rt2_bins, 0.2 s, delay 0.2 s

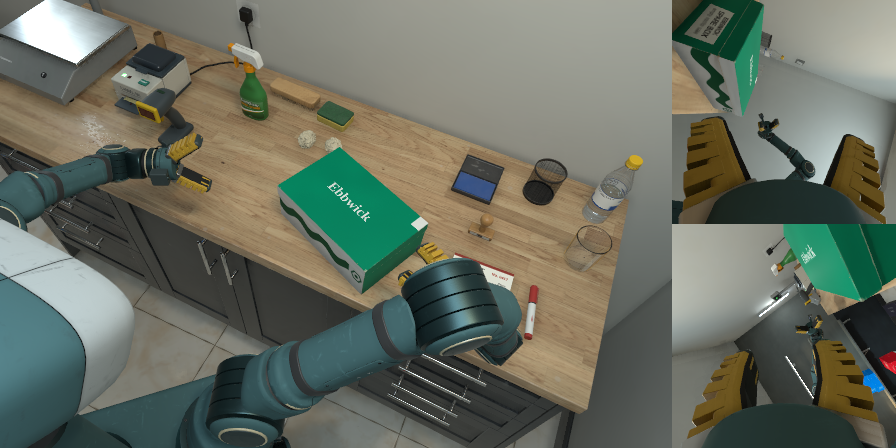R 220 -533 231, 93 37 0, -17 43 -89, 53. L 597 -198 216, -31 -95 2, 17 -4 98, 83. Camera -177 -213 1045, 53 -21 -82, -31 -95 3

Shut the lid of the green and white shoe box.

1 128 128 128 128 128 128 103 128 128 128 128 128 128 12
